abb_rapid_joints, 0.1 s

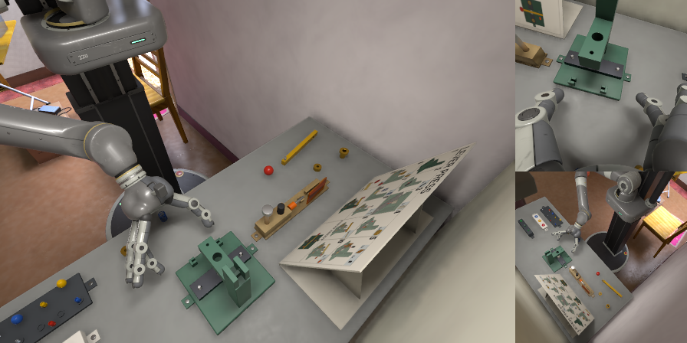R joints 80 94 46 133 15 -53 4, 526 -48 70, 70 13 -70, 26 -96 8, 130, tips 0 -79 176, 30 124 157, 0 74 178, -30 124 157. Torso joints 913. Camera 860 -82 667, -51 39 -76, 61 79 0
MoveAbsJ [80.0,93.6,46.0,133.3,14.7,-52.8,3.7], vmax, fine, tool0;
g_MoveTo 129.8;
Set_thumb [0.0,-78.7,175.9];
Set_index [30.3,124.5,156.9];
Set_middle [0.0,74.4,178.0];
Set_ring [-30.3,124.4,156.6];
Set_torso [912.6];

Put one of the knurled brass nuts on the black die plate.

MoveAbsJ [78.7,82.7,43.6,133.1,15.4,-39.1,-2.2], vmax, fine, tool0;
g_MoveTo 112.7;
Set_thumb [0.0,-71.8,176.0];
Set_index [30.3,125.2,157.3];
Set_middle [0.0,62.4,178.1];
Set_ring [-30.3,124.5,156.6];
